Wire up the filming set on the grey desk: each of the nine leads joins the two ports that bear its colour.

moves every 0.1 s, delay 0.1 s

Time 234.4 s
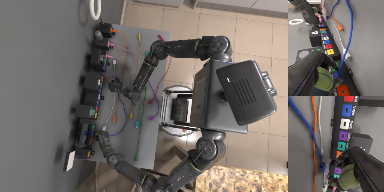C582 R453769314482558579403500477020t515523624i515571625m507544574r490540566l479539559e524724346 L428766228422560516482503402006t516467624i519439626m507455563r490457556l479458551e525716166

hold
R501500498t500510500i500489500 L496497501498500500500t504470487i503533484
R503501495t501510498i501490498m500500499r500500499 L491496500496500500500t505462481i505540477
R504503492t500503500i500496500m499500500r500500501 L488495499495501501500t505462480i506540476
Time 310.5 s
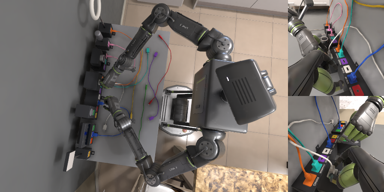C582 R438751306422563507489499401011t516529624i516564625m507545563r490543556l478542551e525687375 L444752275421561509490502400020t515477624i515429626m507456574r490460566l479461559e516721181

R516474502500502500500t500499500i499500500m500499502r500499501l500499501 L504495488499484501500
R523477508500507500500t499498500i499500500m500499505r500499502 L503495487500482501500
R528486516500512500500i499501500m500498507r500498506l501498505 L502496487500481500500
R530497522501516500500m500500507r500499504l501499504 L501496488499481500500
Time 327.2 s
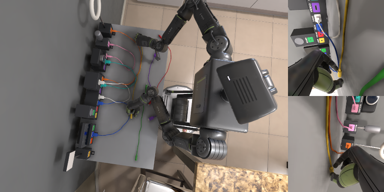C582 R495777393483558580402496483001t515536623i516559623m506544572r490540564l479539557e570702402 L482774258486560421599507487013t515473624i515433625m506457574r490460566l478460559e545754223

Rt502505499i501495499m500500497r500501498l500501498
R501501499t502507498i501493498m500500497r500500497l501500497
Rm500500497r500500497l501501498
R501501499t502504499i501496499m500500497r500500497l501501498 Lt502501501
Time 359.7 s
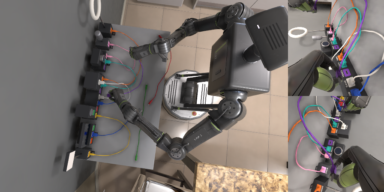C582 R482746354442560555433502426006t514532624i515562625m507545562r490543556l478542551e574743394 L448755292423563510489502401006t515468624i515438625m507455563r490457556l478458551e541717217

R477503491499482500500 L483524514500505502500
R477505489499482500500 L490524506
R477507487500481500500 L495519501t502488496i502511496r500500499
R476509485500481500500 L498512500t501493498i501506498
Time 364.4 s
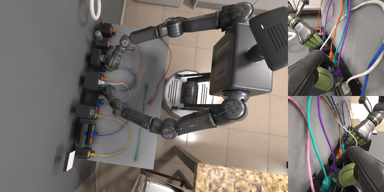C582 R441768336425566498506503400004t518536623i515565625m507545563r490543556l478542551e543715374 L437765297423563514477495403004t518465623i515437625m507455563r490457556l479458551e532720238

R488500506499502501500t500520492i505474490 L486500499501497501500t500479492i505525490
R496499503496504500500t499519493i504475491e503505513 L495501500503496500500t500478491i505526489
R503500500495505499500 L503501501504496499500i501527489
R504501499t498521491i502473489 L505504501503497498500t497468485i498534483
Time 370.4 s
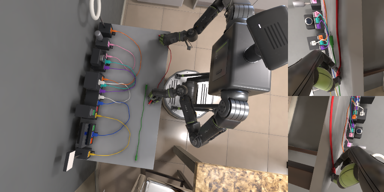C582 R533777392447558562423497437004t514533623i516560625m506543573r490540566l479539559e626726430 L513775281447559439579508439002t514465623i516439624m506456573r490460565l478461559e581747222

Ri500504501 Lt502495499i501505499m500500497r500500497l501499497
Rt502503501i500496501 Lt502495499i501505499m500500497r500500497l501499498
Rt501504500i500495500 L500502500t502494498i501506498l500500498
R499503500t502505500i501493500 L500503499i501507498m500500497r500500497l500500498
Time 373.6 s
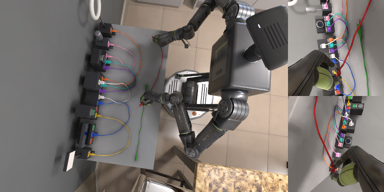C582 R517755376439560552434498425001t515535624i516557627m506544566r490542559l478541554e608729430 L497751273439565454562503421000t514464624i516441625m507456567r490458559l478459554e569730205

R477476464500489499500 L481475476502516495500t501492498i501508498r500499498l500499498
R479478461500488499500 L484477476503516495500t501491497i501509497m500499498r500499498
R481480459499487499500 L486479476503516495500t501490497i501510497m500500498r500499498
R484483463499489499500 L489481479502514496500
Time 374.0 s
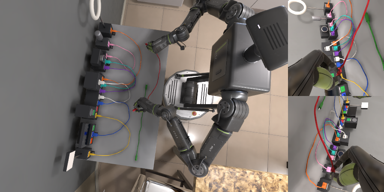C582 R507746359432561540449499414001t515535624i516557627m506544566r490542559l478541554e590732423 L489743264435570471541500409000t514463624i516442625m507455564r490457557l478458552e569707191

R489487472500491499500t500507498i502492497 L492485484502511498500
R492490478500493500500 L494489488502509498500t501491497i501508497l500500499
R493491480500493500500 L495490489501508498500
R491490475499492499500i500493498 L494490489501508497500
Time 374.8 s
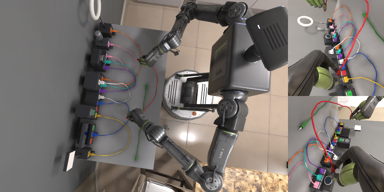C582 R496736333425563521473501404001t514535624i516557626m506544567r490542559l478541554e568730409 L483734253435575490516501401000t514463624i516441625m507455563r490457556l478458551e573691185

R495492486499495500500 L501497500m500500502r500501502l501501502
R498495493499497500500
Lm499500502r500501502l501501502
hold
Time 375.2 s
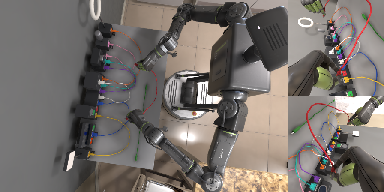C582 R494734328425564517478500402001t514535624i516557626m506544567r490542559l478541554e564728406 L483734253435575490515500401000t514464624i516441625m507455565r490458558l478460553e573691185

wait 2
Lm500501501
R502499502 L502499502
R502499503
L502499502
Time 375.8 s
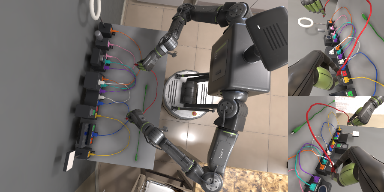C582 R494734328425564517478500402001t514535624i516557626m506544567r490542559l478541554e564728407 L483734253435575490515500401000t514464624i516441625m506456566r490458559l479460553e573691185

hold
hold
hold
B504506500
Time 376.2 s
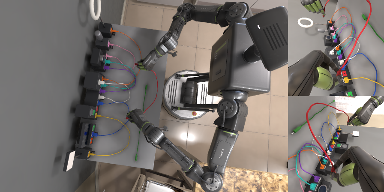C582 R494734329425564517478500402001t514535624i516557626m506544567r490542559l478541554e564728407 L483734253435575490515500401000t514464624i516441625m506456566r490458559l479460553e573691185

B511517500
B520529500
R497501495501500500500 B526539500
B531546500
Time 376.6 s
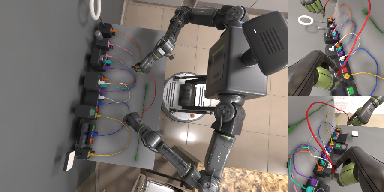C582 R486734319424563517478500402001t514535624i516557626m506544567r490542559l478541554e555729397 L475734244435575490515500401000t514464624i516441625m506456566r490458559l479460553e564691175

B534550500
B534550500
B532547500
B527541500
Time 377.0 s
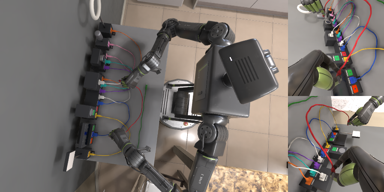C582 R467734299425564517478501402001t514535624i516557626m506544567r490542559l478541554e538729378 L456735224435576491515501401000t514464624i516441625m506456566r490458559l479460553e546691156

B521532500
B514522500
B507510501
hold
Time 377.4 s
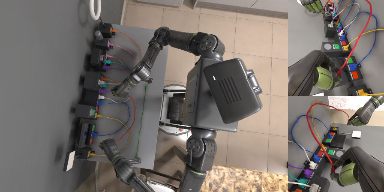C582 R459734290425563518478501402001t514535624i516557626m506544567r490542559l478541554e530729369 L448735214435575491515501401000t514464624i516441625m506456566r490458559l479460553e538691147

hold
hold
hold
hold
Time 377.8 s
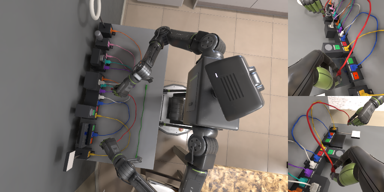C582 R460734291425563517478500402001t514535624i516557626m506544567r490542559l478541554e530729369 L449734216435575490515500401000t514464624i516441625m506456566r490458559l479460553e539691147

hold
hold
hold
hold
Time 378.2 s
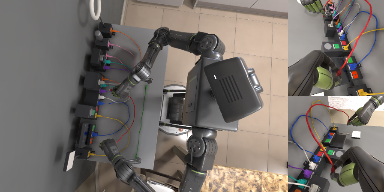C582 R460734290425563517478501402001t514535624i516557626m506544567r490542559l478541554e530729369 L448734215435575490515500401000t514464624i516441625m506456566r490458559l479460553e539691147

hold
hold
R498502497 L498503500500501501500
R495505493500499501500 L495507501500503502500
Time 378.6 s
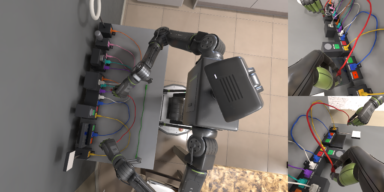C582 R459735290425563517478501402001t514535624i516557626m506544567r490542559l478541554e529729368 L448735215435575491515500401000t514464624i516441625m506456566r490458559l479460553e538691147

R491511486500498501500 L491515501500507505500
R487516481500498501500 L486521501500509507500
R486516480500498501500 L485522500499509507500
R488514482500498501500 L487519501499508506500
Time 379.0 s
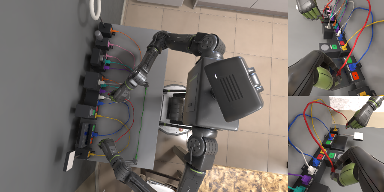C582 R454741282423563515481501402001t514535624i516557626m506544567r490542559l478541554e527731362 L442743216428570499503501400000t514464624i516441625m506456566r490458559l479460553e536697149

R488513484500498502500 L489517501499508505500
R488514483500498502500 L489518501500508505500
R483520476500497501500 L486525501500508506500
R479526471500496501500 L484533501499508506500
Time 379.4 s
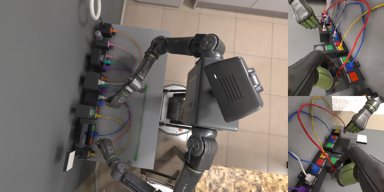C582 R447748274422561513484501401001t514535624i516557626m506544567r490542559l478541554e525733354 L436752217423564508491501400000t514464624i516441625m506456566r490458559l479460553e533706153

R479529474500497502500 L487534501499506504500
R483530481500498502500t501509498i501491497r500500499 L492530501499503502500
R489529491t502510497i502490496m500500499l500500499 L496521502
R493526498t502511497i502488496m500501498r500501498l500501498 L499513502
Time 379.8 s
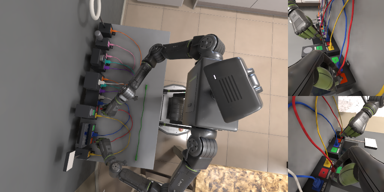C582 R439762265420560511487501401000t514535625i516557626m506544566r490542559l478541553e523734344 L431765217422561512485501401000t514464624i516441625m506456566r490458559l479460553e531717159

R496520501t502510497i502490497m500501497r500501498 L500505501
R498513501t501507498i501493498m500500499
R500506501m500499501r500500501l501499501 L501499501
hold
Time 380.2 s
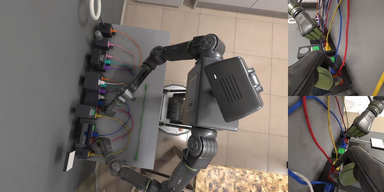C582 R437768265420559511487501401001t514535625i516557626m506544565r490542557l478541552e524736343 L431767217422561512485500401000t514464624i516441625m506456566r490458559l479460553e531718160

Rm500500502
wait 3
L500497500
R500498500
hold
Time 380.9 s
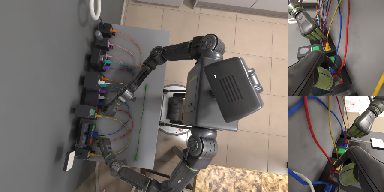C582 R437768265420560511487501401001t514535625i516557626m506544567r490542559l479541553e524736343 L430767217422561512485500401000t514464624i516441625m506456566r490458559l479460553e531718160

hold
hold
R499500500500502500500t501510497i501490497 L500498501501500499500t501493498i501507498m500499500
R496500500500503499500t501511497m500500498r500500499l500500499 L499498501502500497500t501492498i501508497m500499498r500499498l500499499e494498502
R495500501i502489497m500500497r500501498l500501499 L498498502502500497500
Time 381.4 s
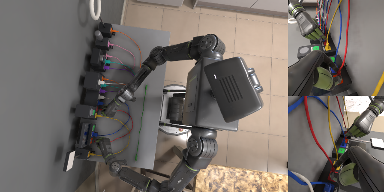C582 R436769265421560512486501401001t514535625i516557626m506544567r490542559l479541553e524736341 L430766217422562513485501401000t514463624i516441625m506456566r490458559l479460553e530718160

R496498501500501500500i502489496 L497499501502500497500m500499498l500499498
R499499501l500501499 L497499502m500500498r499499498
Rm500501499 L497498501
L499498501
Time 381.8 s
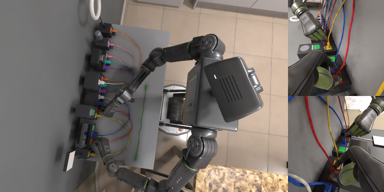C582 R435769265421560513484501401001t514535625i516556626m506545564r490543557l478542552e523735340 L429767218425564514485504401000t514464624i516442625m506455563r490457556l478459551e528718162

hold
hold
R497498502500502500500t502515495i502487495r499500499 L497498501499498501500t501488496i501510497
R494498503501504501500i502486495 L493498501498496501500i501511496
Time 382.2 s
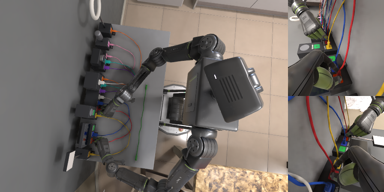C582 R434769265421560514483501401001t514535625i516556626m507545563r490543556l478542551e523735340 L428767218424564513486504401000t515463624i516442625m506455563r489457556l478459551e528718162

R492498504502502501500 L492497500498497502500t501488496
R491498506503500501500t502518494i503483494 L490497500498500502500t501485495i502514495
R489498507503499500500t502521492i504480492 L489497500t502482493i503516494
R488500507502500500500t502523491i504477490 L489498500498500501500t502479492i503518493
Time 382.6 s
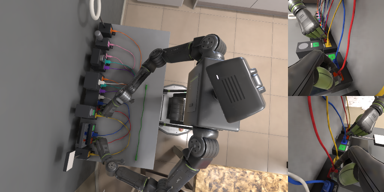C582 R433768265421560516483504402000t515536624i516556626m507545563r489543556l478542551e522734339 L426766217424564511487501401000t515463624i516443624m506456563r489457556l478459551e526718163

R488500507502500501500t502526489i505475488 L488498500498500502500t502476490i504521491
R487501507502500501500t502528487i505472486 L487498500t502474488i504523489
R486502508502500500500t502530486i505471485 L486498500499500502500t503473488i505524489m500499500
R485502509502500500500t503529487i505470485 L485498499
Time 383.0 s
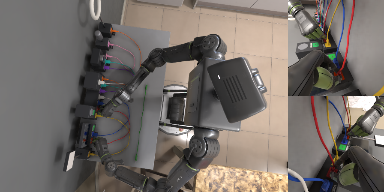C582 R432767266421559516484506401000t516536624i517556626m507545563r489543556l478542551e520732339 L426765217423563511485499401000t517463624i517444624m506455563r489457556l478459551e525718164

R484502509502500501500 L485499499
R484502509502501501500 L484500500499499502500
hold
R486503508500502501500 L487501501501498501500
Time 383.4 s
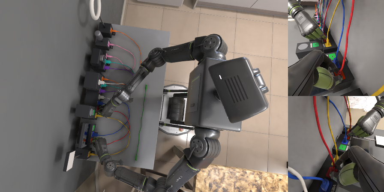C582 R432767266421559517485507401000t517536624i517556626m507545563r489543556l478542551e519731338 L425765217423563511485498401000t518464624i516445624m506455563r489457556l478459551e524718165

R492503505497503501500 L494502502503496499500
R499503502495504501500 L500504502505495499500
R500503502496503501500 L501504502504497499500
hold
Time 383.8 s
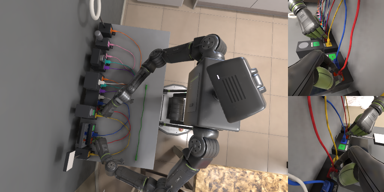C582 R433768265422560516481501402000t515536624i517556626m507545563r489543556l478542551e522735338 L426767218424564511489504401000t518464624i516445624m506455563r489457556l478459551e526719163

hold
hold
R494500505 Lt500485495i502512495
R492500506 Lt501500500i500501500
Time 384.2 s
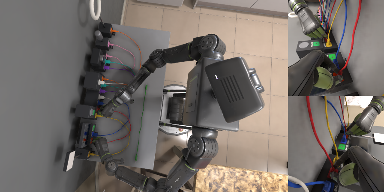C582 R433768265421560516481501402000t515536624i517556626m507545563r489543556l478542551e523735338 L426766218424564511489504401000t517464624i516444624m506455563r489457556l478459551e526719163

R491500507501501501500 L498500501499501502500t500502500i500498500
R490500508 L500501500499503504500t500503500i500497500
R489500508 L502502500499504506500
R488500509 L503503501499505506500
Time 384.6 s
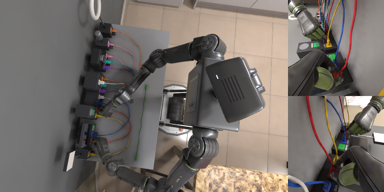C582 R432768265421560516481501402000t516536624i517556626m507545563r489543556l478542551e522735338 L427767218421560513485502401004t518467625i516441624m506455563r489457556l478459551e528720163

R487501510 L502502501499505506500
R486501510501502501500 L501502501499504505500t499502499m500500502r500501502l500501502
R487501509 Li499499501r500500503l500501504
R491500507501501501500 L500500501t498501500i499498501m500501504r500501504l500501503
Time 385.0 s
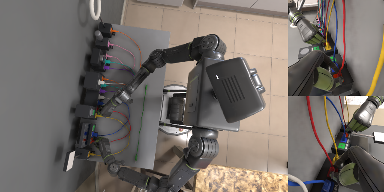C582 R431768266422560516480501402000t517536624i517556626m507545563r489543556l478542551e522735338 L427767218418554517480500402006t517469624i516440625m506455564r490457558l478460553e530723164

R496500504501500500500 Li499498501m500502508l501501505
R501500502500500500500 Lm500501507r501503504
R501500502 Li500499500m500499504r501502504l501501504
R500500502 Lm500500502r500501504l500500502
